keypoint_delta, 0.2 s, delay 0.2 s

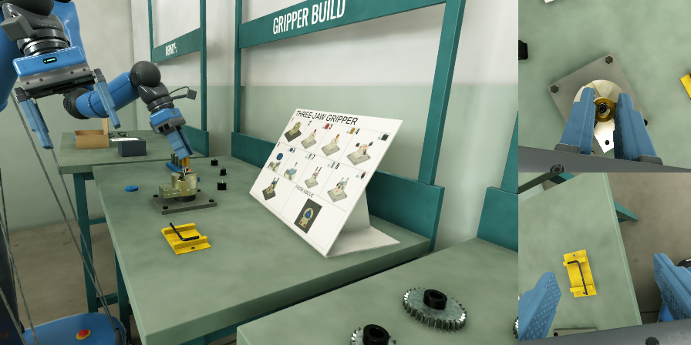R -284 66 510, 39 91 -15, -86 30 -42, 94. L -196 162 845, 45 89 -6, -14 0 -99, 23. Base. Camera 305, 1 24 97, 100 -3 0

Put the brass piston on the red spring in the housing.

R500500500 L498510500502501506500501493 B500500500
